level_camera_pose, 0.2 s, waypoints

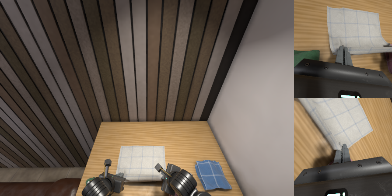R 83 716 275, -24 85 47, 36 -37 86, 2. L -134 717 273, 23 79 57, 96 -8 -28, 2. Base. Head 0 38. Camera 1610, 0 62 79, 100 0 0
R521679319476585547536463586002 L466679318523579557596492472002 B500500500 E500500

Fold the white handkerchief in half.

R521682313476587543535467587000 L466682313521582553596492473000
